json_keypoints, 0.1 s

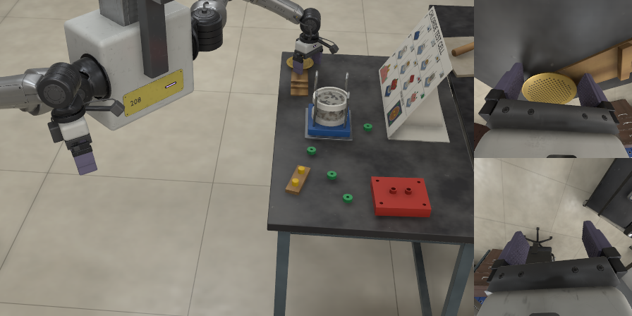R 334 -382 1180, 14 6 -99, 92 -37 10, 94. L 17 741 822, 0 -1 -100, 4 -100 1, 94. Base. Camera 1418 -962 2088, -57 55 -61, 69 72 0
{"right": {"points": [318.0, -389.4, 1298.5, 281.7, -361.0, 1173.9, 386.7, -403.6, 1185.7]}, "left": {"points": [16.4, 741.8, 941.6, 19.1, 684.1, 822.0, 14.6, 798.0, 821.2]}, "base": [0.0, 0.0, 0.000]}

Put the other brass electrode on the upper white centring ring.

{"left": {"points": [16.3, 741.7, 941.7, 18.8, 688.5, 822.0, 14.8, 793.4, 821.3]}}
